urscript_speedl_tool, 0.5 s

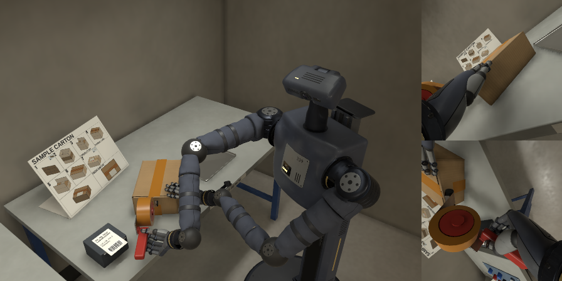R -258 965 893, -94 -3 34, 7 96 26, 16, tips 15 31 124, 20 63 126, 4 60 126, -12 57 119, -28 56 109. L -130 1045 1139, -43 87 24, 76 49 -43, 30, tips 55 -104 74, 27 -144 96, 5 -155 101, -17 -145 97, -40 -122 86. Base. Camera 1088, -1 54 84, 100 2 0

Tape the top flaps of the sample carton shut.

speedl(in_tool([0.004, -0.002, 0.003, 0.02, 0.03, 0.15]), a=5) # right
rq_move(253) # right
set_thumb([-0.003, -0.001, 0.000]) # right
set_index([-0.001, -0.004, -0.001]) # right
set_middle([0.000, 0.000, 0.000]) # right
set_ring([0.000, 0.000, 0.000]) # right
set_little([0.001, 0.000, 0.000]) # right
speedl(in_tool([0.000, 0.000, 0.000, 0.00, 0.00, 0.00]), a=5) # left
rq_move(174) # left
set_thumb([0.000, 0.000, 0.000]) # left
set_index([-0.001, 0.002, 0.000]) # left
set_middle([-0.002, -0.006, -0.010]) # left
set_ring([0.001, 0.001, 0.002]) # left
set_little([-0.001, -0.001, -0.003]) # left
set_base([0.000, 0.000, 0.000])
